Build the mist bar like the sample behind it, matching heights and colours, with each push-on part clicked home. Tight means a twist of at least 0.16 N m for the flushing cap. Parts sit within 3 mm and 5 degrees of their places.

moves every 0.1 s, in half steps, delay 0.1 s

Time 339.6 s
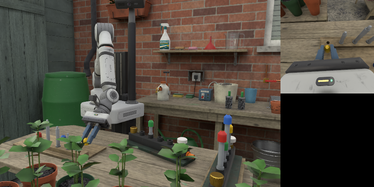C510 R443577461468563429409500540020e450465557

R442410485500512500500
R442412485500510500500
R448424485500508500500
R457438486500508500500
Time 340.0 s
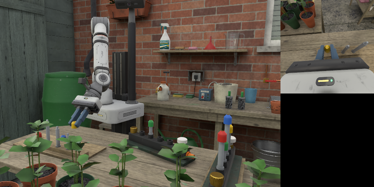C510 R432559458464563431412500547020e443458564

R465462488
R474482491
R485512495500502500500
R493530497
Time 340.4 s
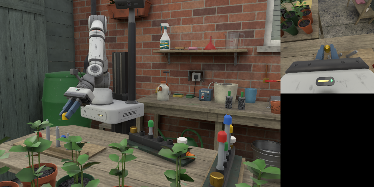C510 R426555456462563432413500549020e441457565

R500534500
R500524502
R500512502
R502506500
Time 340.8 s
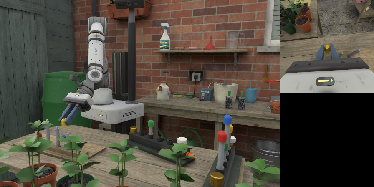C510 R426560456462563433413500549020e441459562

hold
R500500500
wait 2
R504510509
R508520519
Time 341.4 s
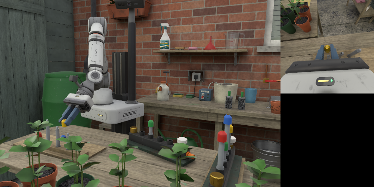C510 R426561457462563433413500549020e441459562

R510528519
R506526511
R501526504
R500522502
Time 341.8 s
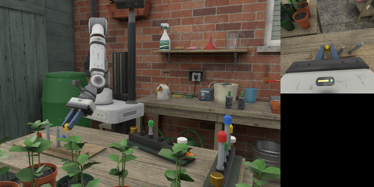C510 R428567459462563433413500549020e442461560

R500522500
R500520500
R498522498502500500500
R498532500
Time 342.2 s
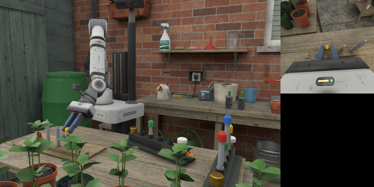C510 R428570459461563432413500549020e443463558

R498540498506500497500
R498546500507500497500
R498546500
hold
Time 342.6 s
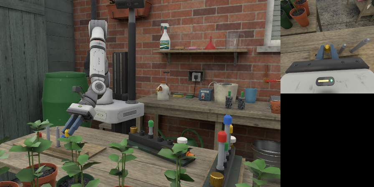C510 R428572459461562432413500550020e443464557

hold
hold
R498528500
R498518500506500499500
R498508502504500499500
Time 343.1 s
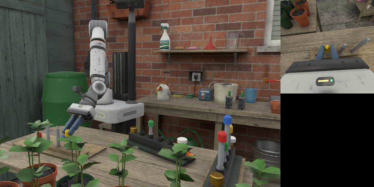C510 R428572459461563432413500550020e443464557

R498500502502500500500
R498490502
R500478500
R504458499500500500500
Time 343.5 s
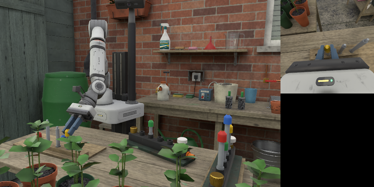C510 R428570459461563433413500549020e443462559

R512446500498498500500
R535446500500494500500
R562456496500490500500
R592466493500484500500
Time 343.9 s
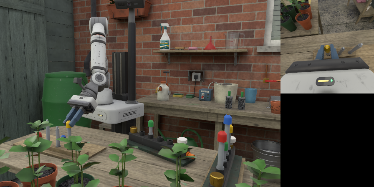C510 R432561459463563432412500547020e444458564

R610472491500480500500
R619474492500478500500
R621476491500480500500
R621478493500480500500
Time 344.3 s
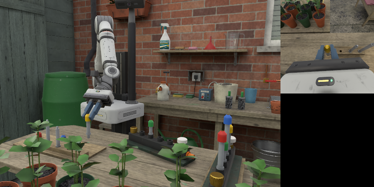C510 R454555457472563427406499535020e452457568

R621478493500480500500
R621478493500478498500
R621478491500480498500
R619476492500480498500
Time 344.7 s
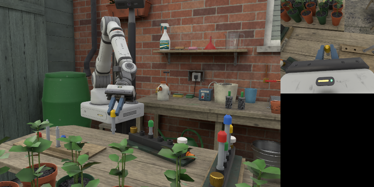C510 R479550456483563424402500521020e460458569

R619476492500480500500
R619478494500480500500
R619478494500482500500
R615480494500484498500
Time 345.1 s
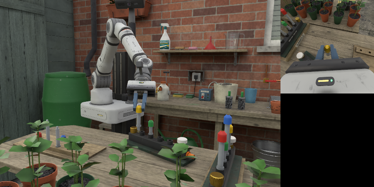C510 R503546455493563423400500508020e468461569

R607482494500486498500
R589494495500488500500
R568508495500492500500
R540528496
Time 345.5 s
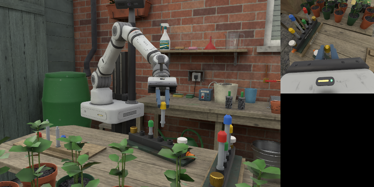C510 R523543454500563423400500499020e476467568

R518538499
R504538501500498500500
R500526500
R498514500
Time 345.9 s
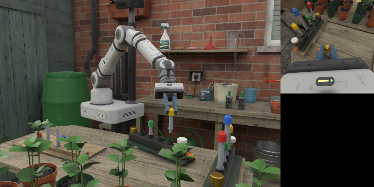C510 R527550454502563423400500498020e478470566

R498508500
hold
R500500500
hold
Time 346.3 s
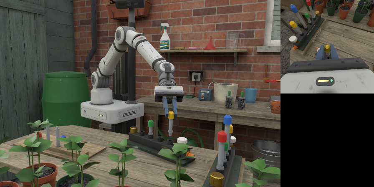C510 R527552454502563423400500498020e479470565

hold
hold
R500504512498500498500
R502512520
R502514520498500498500
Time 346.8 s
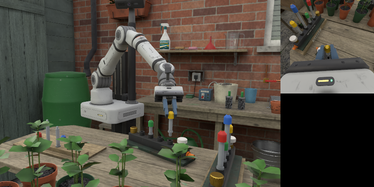C510 R527553456502562422400501498020e479470566

R500516512498500498500
R499518506
R498520502
R500520500
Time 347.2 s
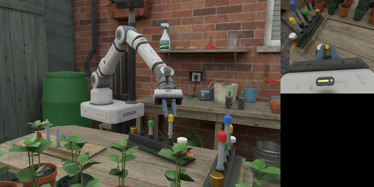C510 R527556457503562421400501498020e479470566

R500522500
R500526500502500502500
R500532500505500503500
R500536498507500503500
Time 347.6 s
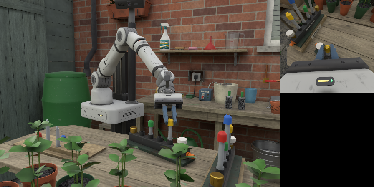C510 R527561457502562422400500498020e480472565

R500542500
R500544500508500500500
R500542498
hold
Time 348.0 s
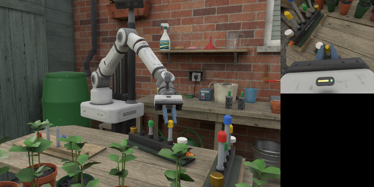C510 R527561457502562422400501498020e481473564

R500542498509500502500
hold
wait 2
R500530498506500501500
R500518500504500501500
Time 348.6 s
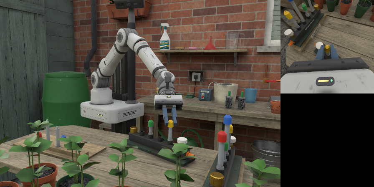C510 R527561457502563422400500498020e481473564

R500506500502500502500
R500498500500500502500
R500496500
hold
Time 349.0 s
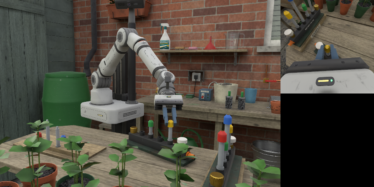C510 R527561457501563422400500498020e481473565

hold
R500498500500500500513
R500500500
hold
